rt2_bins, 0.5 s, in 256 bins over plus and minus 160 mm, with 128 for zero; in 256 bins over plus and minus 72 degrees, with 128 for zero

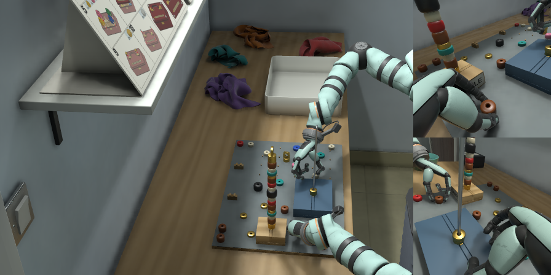R 512 -37 72, -32 46 -83, 85 53 -4, 27, tips 12 11 92, 13 65 91, 5 36 60. L 521 166 26, -21 -53 -82, -93 37 0, 11, tips 13 -22 105, 13 -55 106, 5 -37 62. Base. Camera 516 1463 1176, 17 -83 -54, -98 -16 -5

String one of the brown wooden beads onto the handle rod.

0 124 101 138 130 129 164 163 129 129 127 128 128 128 128 128 129 128 120 163 128 128 128 255 129 121 125 130 135 125 128 128 126 128 128 128
